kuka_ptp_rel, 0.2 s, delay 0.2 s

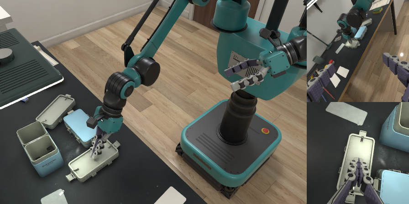R joints -9 74 123 -4 59 8, 870 -60 45, 51 2 -86, 4 -100 0, 0. L joints 18 8 155 55 60 86, 485 134 270, 70 -52 -50, -71 -61 -35, 116. Torso joints 147. Camera 1043 426 757, -47 -53 -70, -75 66 0

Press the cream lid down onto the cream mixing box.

R: PTP_REL {A1 -0.02, A2 -0.53, A3 -0.21, A4 -0.01, A5 0.00, A6 0.02}
